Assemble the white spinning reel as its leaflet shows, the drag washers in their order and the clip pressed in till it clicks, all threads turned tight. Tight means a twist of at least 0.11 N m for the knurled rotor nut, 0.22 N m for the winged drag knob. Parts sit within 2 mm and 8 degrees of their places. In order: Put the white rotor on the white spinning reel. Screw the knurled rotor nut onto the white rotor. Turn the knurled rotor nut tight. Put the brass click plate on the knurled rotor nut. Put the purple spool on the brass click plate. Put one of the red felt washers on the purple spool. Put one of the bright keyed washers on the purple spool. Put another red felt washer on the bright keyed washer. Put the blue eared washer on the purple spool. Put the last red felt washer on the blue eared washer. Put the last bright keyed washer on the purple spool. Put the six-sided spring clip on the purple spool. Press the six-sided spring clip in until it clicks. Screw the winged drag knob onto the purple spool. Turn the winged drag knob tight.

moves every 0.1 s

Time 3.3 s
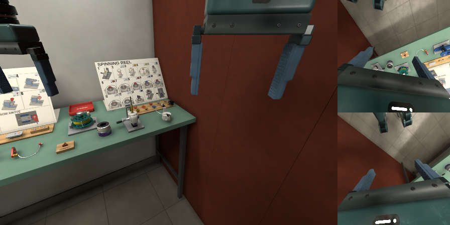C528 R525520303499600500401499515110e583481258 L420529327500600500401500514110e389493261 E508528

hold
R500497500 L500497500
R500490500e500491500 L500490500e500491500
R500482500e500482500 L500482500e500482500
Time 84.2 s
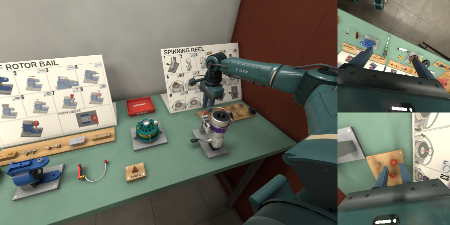C538 R545602384500600500467500594031e590542324 L376525260500600500412500452110e391489189 E471538

R497512499
R497513499
R498511499
R499506499
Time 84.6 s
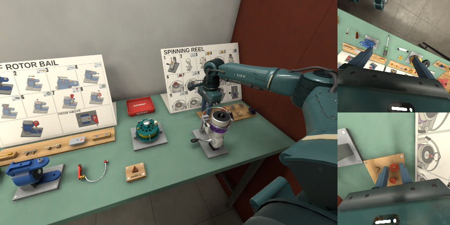C538 R544607383500600500467500594031e589543324 L376525260500600500412500452110e391489189 E471538

hold
hold
R500500500500500500483
hold
hold
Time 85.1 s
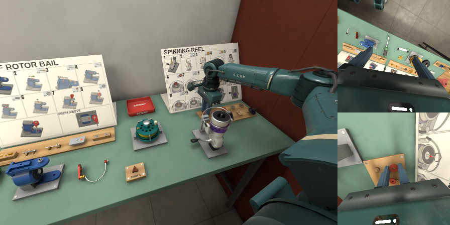C538 R544607383500600500467500594023e589543324 L376525260500600500412500452110e391489189 E471538

hold
hold
hold
R500489498
R500477494
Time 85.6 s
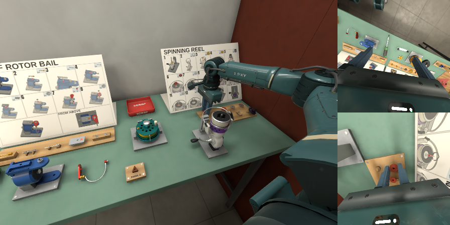C538 R544604383500600500467500594023e589543324 L376525260500600499412500452110e391489189 E471538

R501467484
R500462475e515486488
R500459471
R501459470
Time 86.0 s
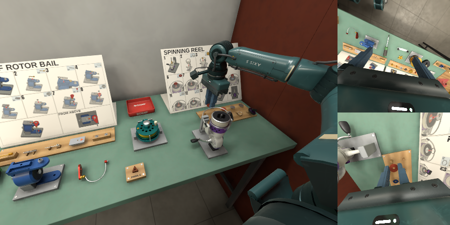C538 R544587372500600501467499594023e596538320 L376526260500600499412500452110e391489189 E471538

R501459470
R500460469
R500463465
R500469461
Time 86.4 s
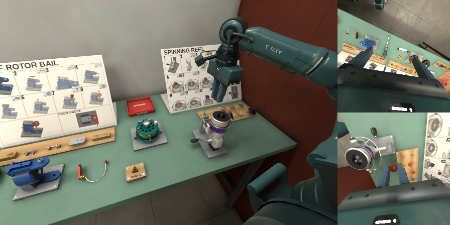C538 R544570357500600501467499594023e601536315 L376526260500600499412500452110e391489189 E471538

R500480456
R500490453
R501498461
R500502472
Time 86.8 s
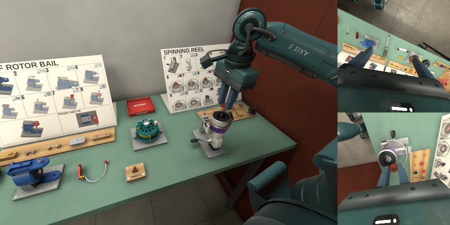C538 R544566340500600501467499594023e606536309 L376526260500600500412500452110e391489189 E471538

R500503484
R500501493
hold
hold
hold
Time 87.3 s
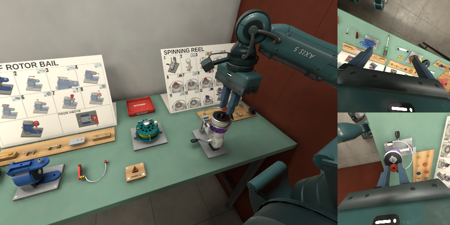C538 R544567337500600500467500594023e608537307 L376526260500600500412500452110e391489189 E471538

hold
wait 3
R494504498
R490507497500500499500
R493506498
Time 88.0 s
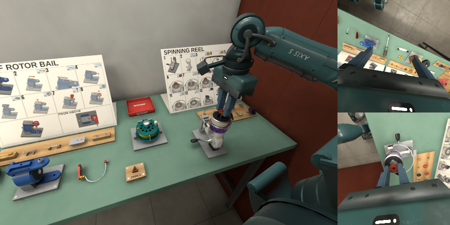C538 R541568336501600500467500594023e607537308 L376526260500600500412500452110e391489189 E471538

R498505499
R500505500
R500505500
R500505500
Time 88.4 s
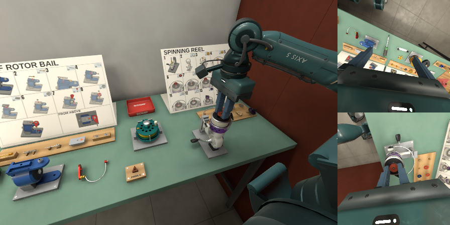C538 R541571336501600500467500594023e607537309 L376526260500600500412500452110e391489189 E471538

R500505500
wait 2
R501503500
R502503501
hold
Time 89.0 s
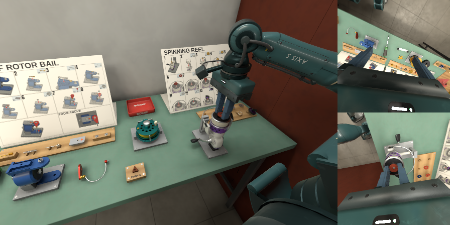C538 R541571336500600500467500594023e607537308 L376526260500600500412500452110e391489189 E471538

R501503502500500500500
R499500501
R498500500
R498500499
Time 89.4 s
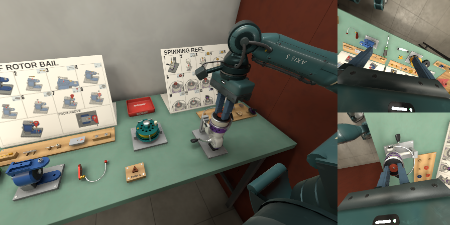C538 R541571336501600500467500594023e607537308 L376526260500600500412500452110e391489189 E471538

R499500498
R500500498
R501500499
R502500500
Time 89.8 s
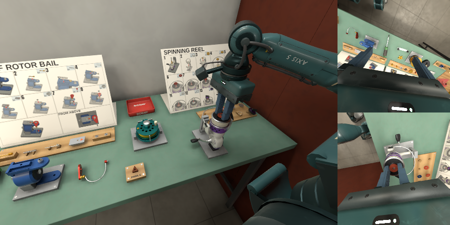C538 R541571336500600501467500594023e607537308 L376526260500600499412500452110e391489189 E471538

hold
R500500501
R499500500
hold
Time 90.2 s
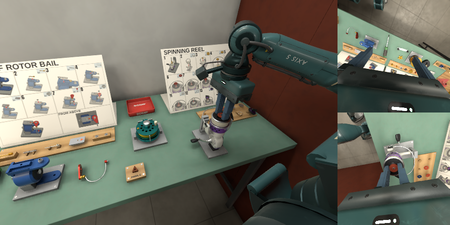C538 R541572336500600500467500594023e607537308 L376526260500600500412500452110e391489189 E471538

hold
hold
R500500500500500500510
R500501500500500500509
hold
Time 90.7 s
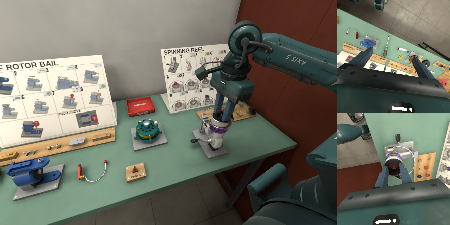C538 R541572336500600500467500594032e607537308 L376526260500600500412500452110e391489189 E471538

R500500500
R501494502500501500500
R503483505500502500500
R511481516500506500500
